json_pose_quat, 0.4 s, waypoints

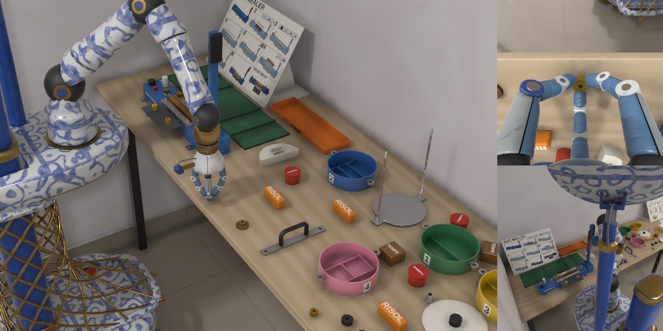R 321 -343 25, 0 0 -100, 50 87 0, 14, tips 0 -15 146, 13 8 146, -13 7 146. Base. Camera -400 -1761 1245, 42 70 -58, 86 -52 0
{"arm": {"position": [0.321, -0.343, 0.025], "rotation": [0.001, -0.259, -0.966, 0.001], "gripper": 0.014, "thumb": [0.000, -0.015, 0.146], "index": [0.013, 0.008, 0.146], "middle": [-0.013, 0.007, 0.146]}, "base": [0.000, 0.000, 0.000]}

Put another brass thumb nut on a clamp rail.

{"arm": {"position": [0.322, -0.327, 0.123], "gripper": 0.000, "thumb": [0.000, -0.006, 0.142], "index": [0.003, 0.002, 0.141], "middle": [-0.004, 0.002, 0.140]}}
